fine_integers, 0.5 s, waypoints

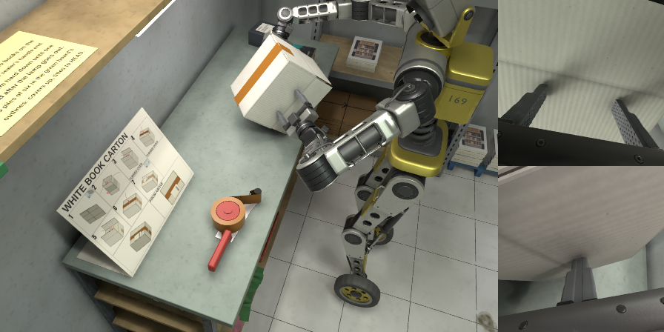R 555 -118 185, -3 81 -58, 68 45 58, 0. L 422 51 181, 70 -71 6, 47 39 -79, 91. Base. Camera 128 1109 1082, 26 -61 -75, -92 -39 0
55465,-11847,18492,-8962,-23496,-11825,0,42227,5127,18057,-956,16689,-13389,9097,0,0,0

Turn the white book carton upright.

55437,-10074,18466,-8298,-23431,-11676,0,42668,5196,17800,-9175,17259,-18146,9084,-1,-3,-1
